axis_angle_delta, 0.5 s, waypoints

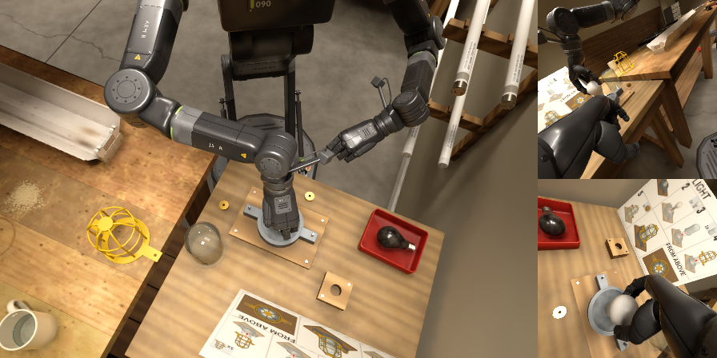R 522 -60 112, -26 -1 -97, 96 7 -26, 52, tips 14 12 124, 24 79 126, 7 79 126, -10 42 56, -22 42 51. L 347 122 59, -6 -35 -94, -36 88 -31, 27, tips 15 -18 124, 16 -76 125, 6 -44 74, -10 -40 66, -22 -39 60. Base. Camera 789 -173 947, -39 10 -91, 16 99 4

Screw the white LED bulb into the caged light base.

right position: -0.2 0.0 0.0; rotation: -0.01 0.01 -1.00 57.1; gripper: 3.7; thumb: 0.3 1.8 -0.2; index: -0.1 -1.0 -0.1; middle: 0.0 -1.0 -0.2; ring: 0.0 0.0 0.0; little: 0.1 -0.1 0.1
left position: 0.0 0.0 0.0; rotation: 0.33 -0.94 0.04 0.1; gripper: 2.7; index: 0.0 0.0 0.0; middle: 0.0 0.0 0.0; ring: 0.0 0.0 0.0; little: 0.1 0.0 -0.1
base: 0.0 0.0 0.0
